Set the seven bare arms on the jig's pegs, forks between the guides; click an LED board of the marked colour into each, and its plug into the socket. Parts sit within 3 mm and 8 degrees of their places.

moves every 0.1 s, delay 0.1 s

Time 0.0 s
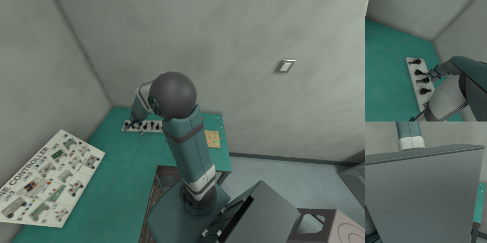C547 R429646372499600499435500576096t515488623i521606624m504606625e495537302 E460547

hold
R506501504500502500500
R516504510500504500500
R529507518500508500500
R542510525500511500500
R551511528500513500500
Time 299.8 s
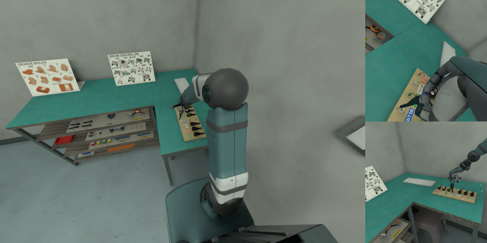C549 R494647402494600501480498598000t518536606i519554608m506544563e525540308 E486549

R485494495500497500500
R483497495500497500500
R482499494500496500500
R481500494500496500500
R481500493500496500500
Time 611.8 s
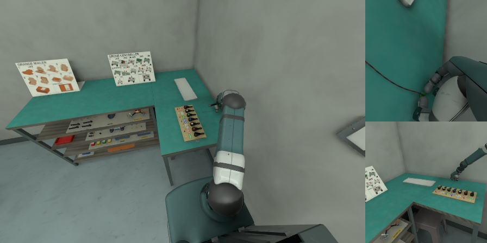C549 R573686446514599495502504600004t517530606i519555608m507543574e552585347 E486549

Rt500501500i500499500
Rt500503499i500499499m500500499
Rt501505498i501498498m500500497
Rt501504499
Rm500500497
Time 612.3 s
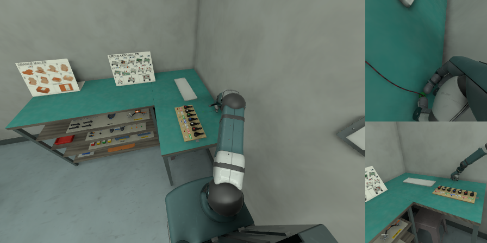C549 R573686446514599495502505600003t518531606i519555608m507543572e552585348 E486549

Rm500500497
Rt500501498i500496498m500500497
hold
R498502500500503502500m500500497
R494501499501507505500
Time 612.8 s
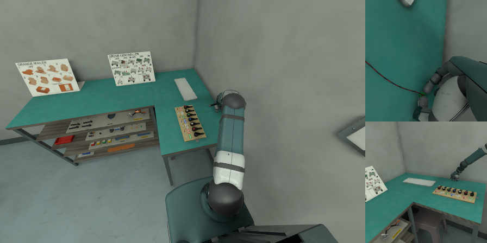C549 R572686446513599495503505600003t518531606i519556608m507544568e552585347 E486549

R493495498501507505500
R495484499500504503500m500501498
R499470500
R500458500
R497451497
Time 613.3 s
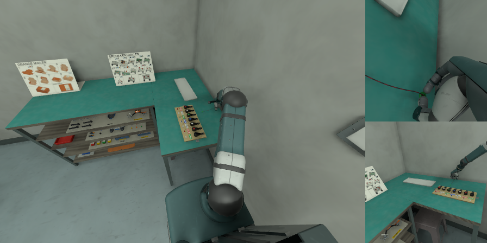C549 R570676445508600495510504599003t518531606i519556608m507545565e551577344 E486549

R491450492500500501500
R480460480
R468477466500499502500
R460491456500499503500
R458498450500499503500
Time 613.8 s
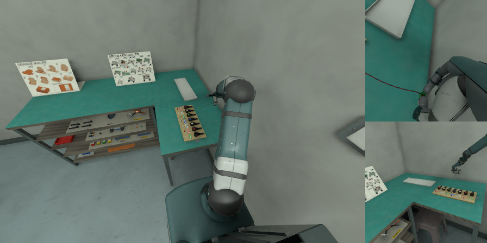C549 R560659435505600496509504600003t518531606i519556608m507545565e547562335 E486549

R459500448500499503500
R461500447499499503500
R463501445499499503500
R465501444499499503500
R467501443499499504500
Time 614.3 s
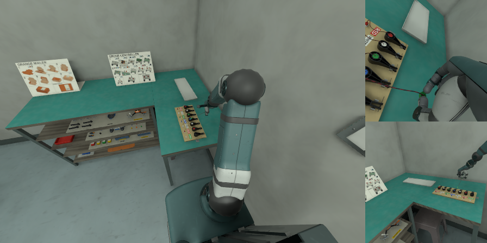C549 R539659403499600496506504600003t518531606i519556608m507545565e538543314 E486549

R469500441499499504500
R473506444500499503500
R479515451500499503500
R485524466
R492529484
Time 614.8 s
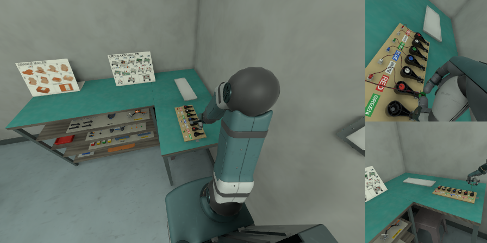C549 R527664377494600497504503600003t518531606i519556608m507545565e534537302 E486549

R497524496
R499512500499500500500
hold
hold
hold
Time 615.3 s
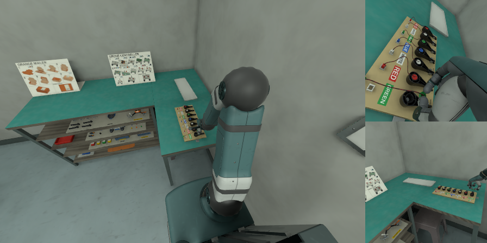C549 R527670376494600496504504600003t518531606i519556608m507545565e534539308 E486549

hold
R500500501
hold
hold
hold
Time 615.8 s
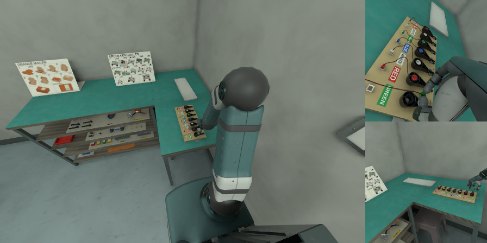C549 R527670376494600496504504600003t518531606i519556608m507545565e534539308 E486549

hold
Rt499501499m500500499
hold
R499501500
R496507500500499500500
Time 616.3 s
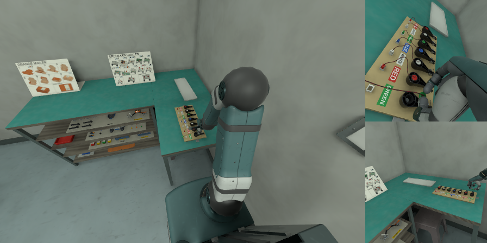C549 R527670376494600496504504600003t517531606i519555608m507545564e534539308 E486549

R494514500
R494517500500499500500
R496514500500499500500
R498510499
R499507499
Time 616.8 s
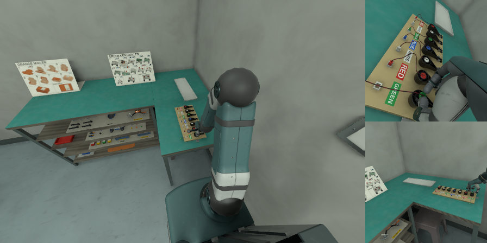C549 R524677376494600496502505600003t517531606i519555608m507545564e533543314 E486549

hold
R500501500
hold
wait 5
Rt500501499i501498499
Rt500499500i500499500
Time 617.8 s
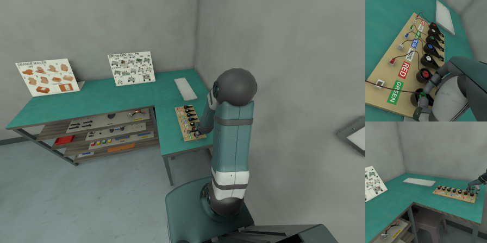C549 R524678376494600496502505600003t517531606i519555608m507545564e532544315 E486549

Rt500498500i500502500
Rt500495501i499505500
Rt500497500i499509500m500500502
Rt500501500i499507500m500499505
Rm500500506
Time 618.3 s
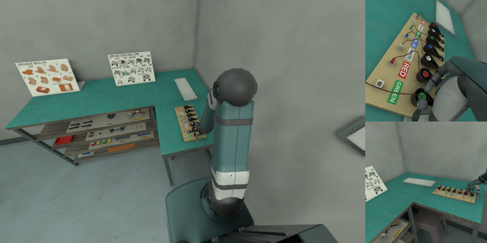C549 R524678376494600496502505600010t517527607i518562608m507544565e532544315 E486549

Rm500500506
R500499499m500500505
R500498499
R500496500m500500502
R500493500
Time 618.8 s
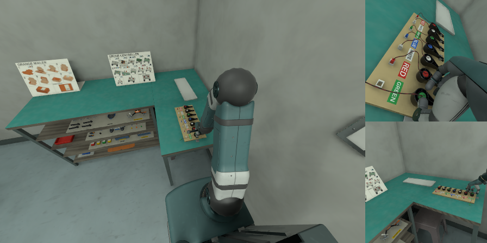C549 R524678376494600496502505600009t517530606i518564608m507544573e533543315 E486549

R500490500503500500500
R500486498507500500500
R500486497510500500500m499500501
R500488496512500501500
R499492497511500501500
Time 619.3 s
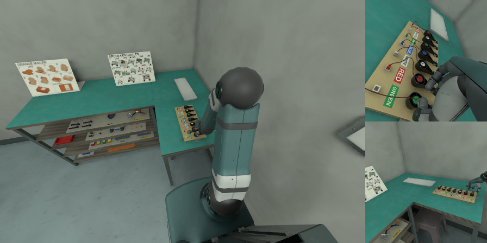C549 R524672375493600506502494600009t517530606i518564608m506544574e533540309 E486549

hold
hold
hold
hold
Rt504501501i500503501m500500501
Rt525513502i498519509m500502517
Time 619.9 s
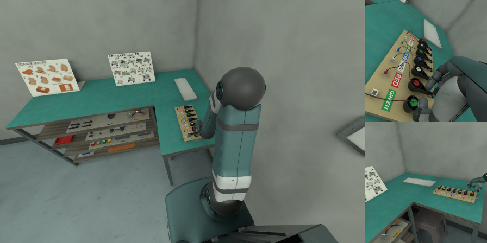C549 R524670375493599514502486599009t517530606i518564608m506544574e533540309 E486549

Rt542531495i498549507m498527545
Rt544548482i506568492m498579545
Rt524556470i509555485m499600516
Rt497549469i509532482m501584483
Rt487530480i506510491
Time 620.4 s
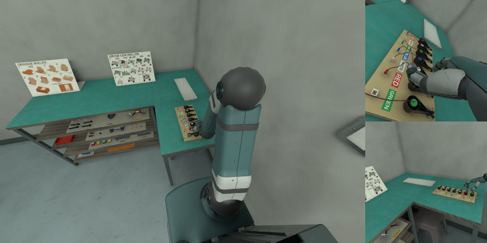C549 R524670375493599514502486599034t570583588i523636605m504628622e533540309 E486549

Rt491512491i501499500m500513488
Rt497495504i495477518m499482512
Rt495478512i491445528m499432520
Rt484464513i493421522m501400490
Rt472455503i497430508m502418460
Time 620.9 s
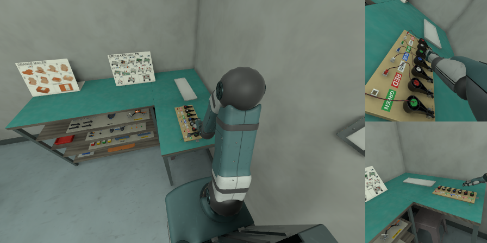C549 R524670375493599514502486599001t554590584i518606623m503608625e533540309 E486549

Rt471461494m503458451
Rt479474494
Rt491489498
Rt497497499i500496499
R501504500t498498499
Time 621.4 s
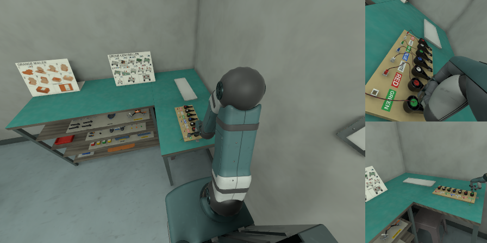C549 R524670375493599514502486599000t523546582i517550625m506544575e533540309 E486549

R501511500
R501515500
R501514500
R501512500
R500512499
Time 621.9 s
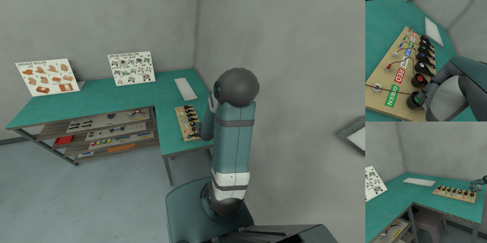C549 R524675376493599514502486599000t522544581i517548625m507544574e533543315 E486549

R500514498
hold
Ri500502501
hold
hold
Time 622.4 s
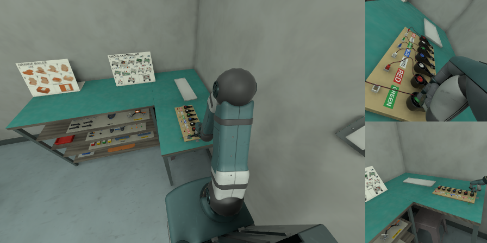C549 R524675377493598516503484599000t521544581i517546624m507544574e532544316 E486549

Ri499503501
R500515497
R500517497i499504501
hold
hold
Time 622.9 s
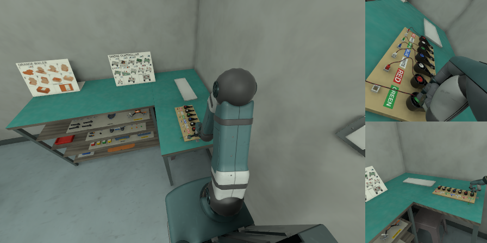C549 R524676377493598516503484599000t521544581i518546624m507544574e533544317 E486549

hold
R500518497
R500520497
Ri499508503
hold
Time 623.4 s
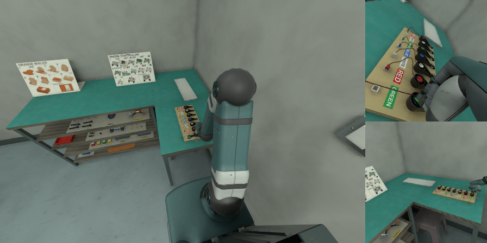C549 R524676377493598516503484599000t521543581i518545623m507544574e532544317 E486549

hold
R500521497i499506502
R500522497i499507502
hold
hold
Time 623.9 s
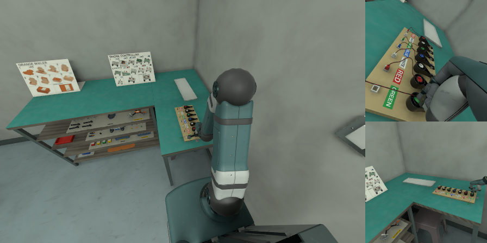C549 R524676377493598517503484599000t521544581i518545624m507544574e533544317 E486549

R500512496i499506502
R500502496i499507502
R500493498i498508502
R500485499
R500486499i499504501
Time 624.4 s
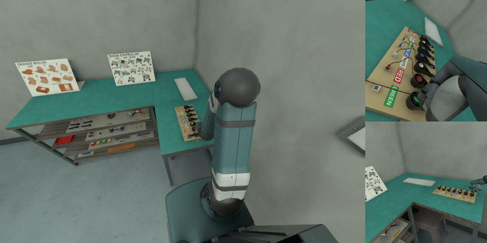C549 R524672375493599514502486599000t521544581i517550625m507544574e533541311 E486549

Ri500499500
hold
Ri500499500
R500500500i500499500
hold
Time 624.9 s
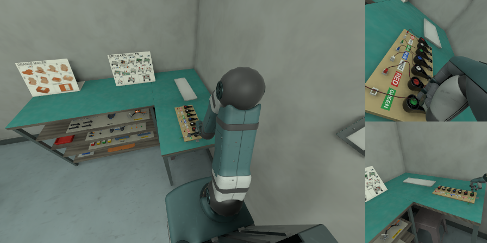C549 R524671375493599514502486599000t521544581i517549625m507544574e533540309 E486549

hold
hold
hold
hold
hold
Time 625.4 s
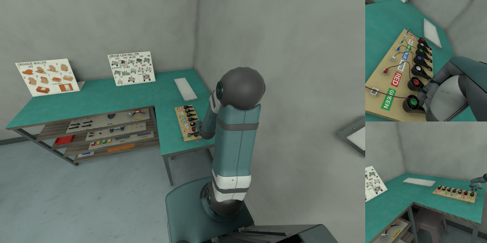C549 R524671375493599514502486599000t521544581i517548625m507544574e533540309 E486549

hold
hold
hold
hold
hold
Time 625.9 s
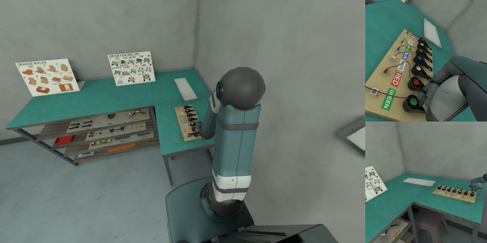C549 R524671375493599514502486599000t521544581i517548625m507544574e533540309 E486549

R501502497500500500500
R502504493
R501505494
R501505497
R500504499
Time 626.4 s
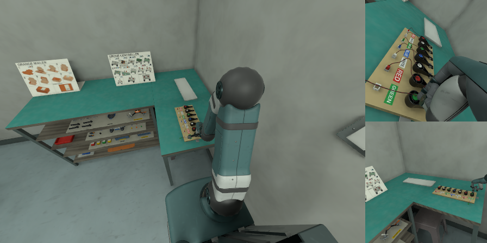C549 R525672373493599514503486599000t521544581i517548625m507544574e533541310 E486549

R500504500
hold
R500502501
R500502502
hold
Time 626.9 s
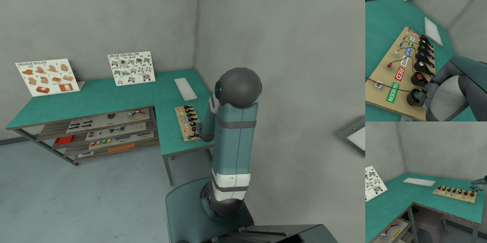C549 R525674373493599514503486599000t521544581i517548625m507544574e533542312 E486549

R499501502
hold
hold
hold
hold
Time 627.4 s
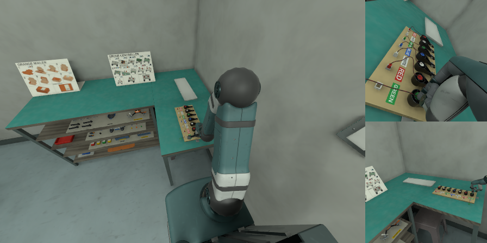C549 R524674374493599514502486599000t521544581i517548625m507544574e533542313 E486549

hold
hold
hold
hold
R500500502
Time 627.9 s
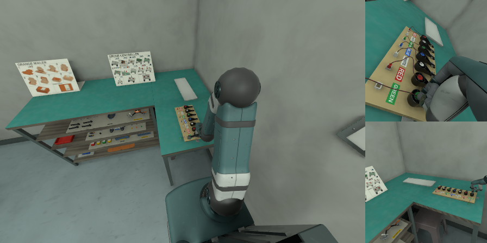C549 R524674374493599514502486599000t521544581i517548625m507544574e533542313 E486549

R499500503
R499500503
R499500502
R499500502
hold
